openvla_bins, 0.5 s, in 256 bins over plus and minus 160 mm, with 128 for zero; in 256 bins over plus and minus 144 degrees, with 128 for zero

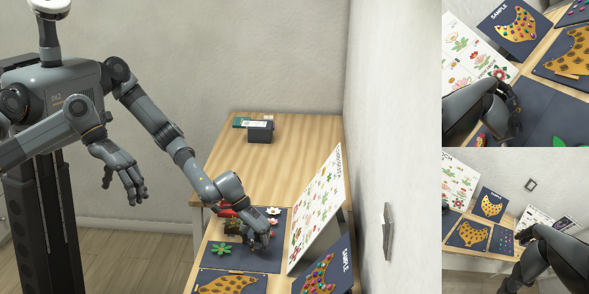R -239 106 1358, 2 92 38, 84 20 -51, 96, tips 17 -13 122, 29 106 123, 6 107 125, -18 107 121. L 107 317 1712, 1 92 40, -87 -19 46, 0, tips 17 -33 108, 25 -55 110, 6 -44 69, -13 -41 62. Base. Camera 967, -2 -92 -38

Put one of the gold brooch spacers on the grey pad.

128 128 128 128 128 128 255 128 128 128 128 128 128 128 128 128 128 128 128 129 137 130 128 128 128 1 128 128 128 128 128 128 128 128 128 128 128 128 128 128 128
